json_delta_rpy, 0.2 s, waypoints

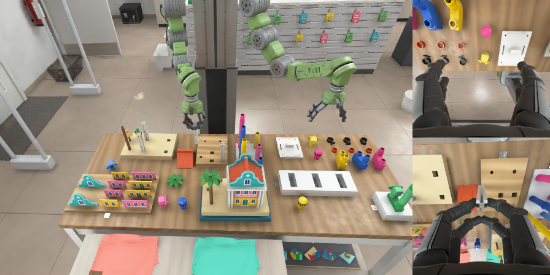R 516 -81 186, 1 1 -100, 0 100 1, 12, tips 19 -12 146, 18 15 146, -18 5 143, -18 -5 143. L 464 537 202, 0 0 -100, 0 -100 0, 126, tips 18 74 147, 18 -74 147, -18 -74 147, -18 74 147. Base. Camera 1461 71 986, -73 -8 -68, -6 100 -4

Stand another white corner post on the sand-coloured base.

{"right": {"position": {"x": -40.1, "y": -145.8, "z": -13.1}, "rotation": {"roll": -0.7, "pitch": 0.7, "yaw": 0.0}, "grip": 0.00, "thumb": {"thumb_x": 0.0, "thumb_y": 15.4, "thumb_z": -7.0}, "index": {"index_x": 0.0, "index_y": -22.8, "index_z": -10.9}, "middle": {"middle_x": 0.0, "middle_y": -14.1, "middle_z": -7.0}, "ring": {"ring_x": 0.0, "ring_y": 14.3, "ring_z": -6.9}}, "left": {"position": {"x": 0.7, "y": 0.5, "z": -0.6}, "rotation": {"roll": 0.1, "pitch": -0.1, "yaw": 0.0}}, "base": {"forward": 0.0, "left": -0.5, "turn_left": 0.0}}
